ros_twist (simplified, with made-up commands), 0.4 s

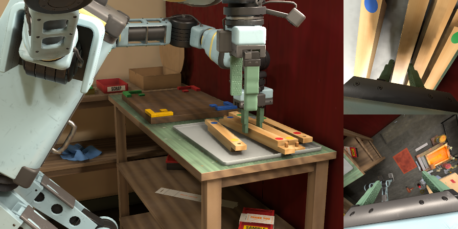R 436 -419 258, 0 0 -100, 0 -100 0, 110. L 586 133 34, 0 0 -100, 95 30 0, 38. Base. Camera 271 -1186 428, 5 97 -25, 100 -6 -2

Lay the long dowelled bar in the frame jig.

right_twist: {linear: {x: 0.000, y: 0.000, z: 0.000}, angular: {x: 0.00, y: 0.00, z: 0.00}}
right_gripper: {position: 0.110}
left_twist: {linear: {x: 0.000, y: 0.000, z: 0.002}, angular: {x: 0.00, y: 0.00, z: 0.00}}
left_gripper: {position: 0.020}
cmd_vel: {linear: {x: 0.000, y: 0.000}, angular: {z: 0.000}}
